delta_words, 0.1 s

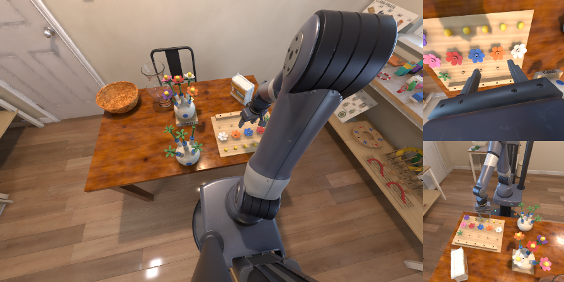R 181 583 446, -12 99 11, -91 -7 -40, 63. Base. Head -8 60. Camera 745, 0 86 50, 100 0 0

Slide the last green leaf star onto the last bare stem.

R right 40 down 22 away 31 tipnear 1 cw 3 tipright 2
